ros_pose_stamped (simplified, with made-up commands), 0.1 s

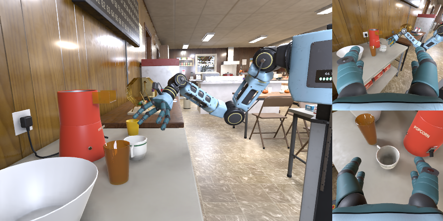R 462 -506 121, 78 7 -63, 9 -100 0, 111, tips 19 -64 131, 19 64 131, -19 64 131, -19 -64 131. L 546 69 319, -10 -99 -7, -99 10 5, 112, tips 19 66 131, 19 -66 131, -19 -66 131, -19 66 131. Camera 887 56 288, -66 -73 -18, -74 68 -2
right_pose: {position: {x: 0.4616, y: -0.5061, z: 0.1215}, orientation: {x: -0.901, y: -0.043, z: -0.432, w: 0.019}}
right_gripper: {position: 0.1112}
right_thumb: {thumb_x: 0.0186, thumb_y: -0.0636, thumb_z: 0.1311}
right_index: {index_x: 0.0186, index_y: 0.0639, index_z: 0.1313}
right_middle: {middle_x: -0.0186, middle_y: 0.0639, middle_z: 0.1313}
right_ring: {ring_x: -0.0186, ring_y: -0.0639, ring_z: 0.1313}
left_pose: {position: {x: 0.5457, y: 0.0687, z: 0.3195}, orientation: {x: 0.503, y: -0.531, z: 0.444, w: 0.517}}
left_gripper: {position: 0.1117}
left_thumb: {thumb_x: 0.0186, thumb_y: 0.0661, thumb_z: 0.1310}
left_index: {index_x: 0.0186, index_y: -0.0662, index_z: 0.1310}
left_middle: {middle_x: -0.0186, middle_y: -0.0662, middle_z: 0.1310}
left_ring: {ring_x: -0.0186, ring_y: 0.0662, ring_z: 0.1310}

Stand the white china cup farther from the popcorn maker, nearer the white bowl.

right_pose: {position: {x: 0.4850, y: -0.5015, z: 0.0906}, orientation: {x: -0.901, y: -0.043, z: -0.431, w: 0.019}}
right_thumb: {thumb_x: 0.0186, thumb_y: -0.0638, thumb_z: 0.1310}
right_index: {index_x: 0.0186, index_y: 0.0642, index_z: 0.1307}
right_middle: {middle_x: -0.0186, middle_y: 0.0642, middle_z: 0.1307}
right_ring: {ring_x: -0.0186, ring_y: -0.0642, ring_z: 0.1307}
left_pose: {position: {x: 0.5460, y: 0.0688, z: 0.3193}, orientation: {x: 0.503, y: -0.531, z: 0.444, w: 0.517}}
